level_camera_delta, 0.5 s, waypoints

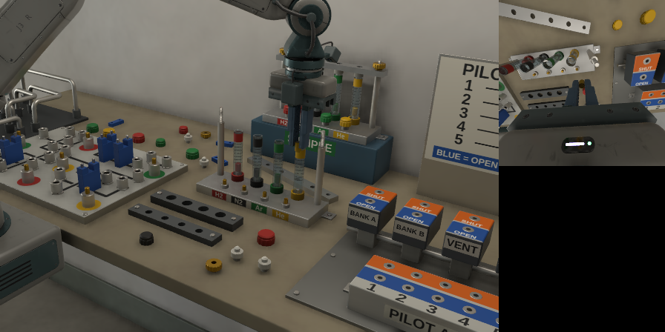R 99 359 940, 0 100 -1, 81 0 -58, 11. Base. Camera 1369, 1 40 92, 100 -3 0

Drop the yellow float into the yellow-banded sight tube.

R510502543501495500497 B500500500
